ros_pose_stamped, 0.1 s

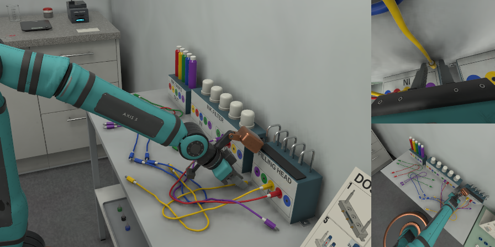R 715 -56 16, 70 -6 -71, 9 100 0, 28. Camera 240 -906 710, 29 84 -46, 95 -32 2
pose: {position: {x: 0.7148, y: -0.0559, z: 0.0159}, orientation: {x: 0.041, y: 0.923, z: -0.018, w: 0.381}}
gripper: {position: 0.0282}

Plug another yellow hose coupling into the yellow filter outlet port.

pose: {position: {x: 0.7148, y: -0.0557, z: 0.0155}, orientation: {x: 0.041, y: 0.924, z: -0.018, w: 0.381}}
gripper: {position: 0.0002}
